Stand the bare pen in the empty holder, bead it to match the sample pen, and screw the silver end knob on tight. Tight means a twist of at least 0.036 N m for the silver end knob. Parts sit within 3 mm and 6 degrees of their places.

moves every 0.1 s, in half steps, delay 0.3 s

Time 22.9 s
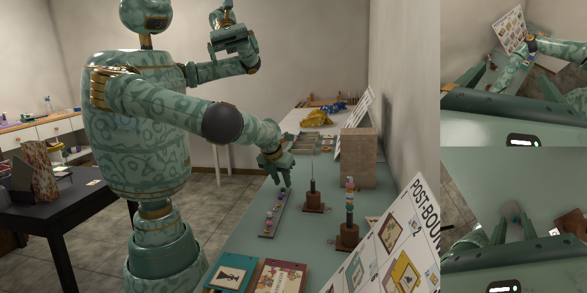C516 R546604486527591531576500435031e499531407 L514497469511556418401515497110e533502572

R499506498
hold
hold
hold
R498498501501500502483
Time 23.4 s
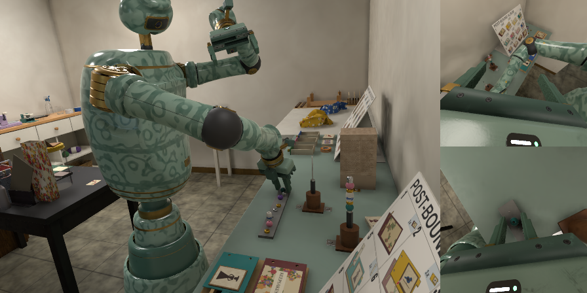C516 R546608486527591531576500435031e499533408 L514497469511556418401515497110e533502572

hold
R500500500
R500500500
R500492500
R500476500500500500496
R503454493499502498500
R509434481499506498500
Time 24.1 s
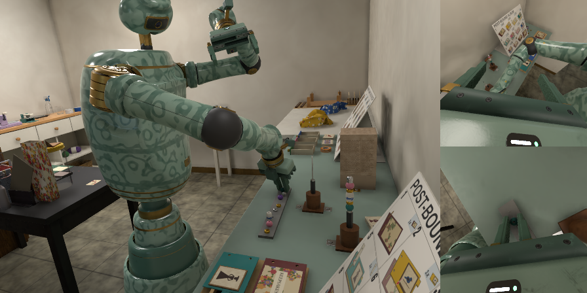C516 R546608486526591531576501435017e499533408 L514497469511556418401515497110e533502572

R513422466498508501500
R518414453500510503500
R522412448501514502500
R524410444500514500500
R524414444498514501500
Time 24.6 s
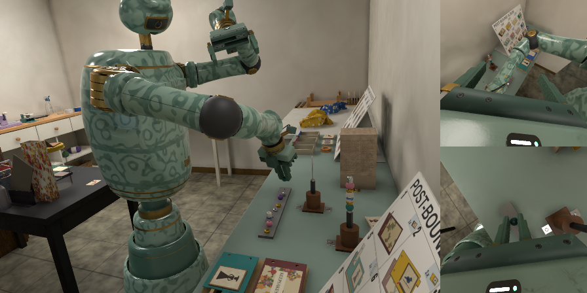C516 R548592480528591529573500431017e498522401 L514497469511556418401515497110e533502572

R526416443498514501500
R526432440500514500500
R528456436500514500500
R526480443500512500500
R519494455500508500500
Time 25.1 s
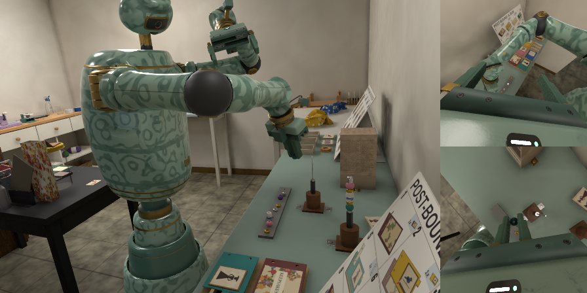C516 R555568465532591526563500422017e493509392 L514497469511556418401515497110e533502572

R510498473499504498500
hold
R499500498
R498500501500502500500
hold
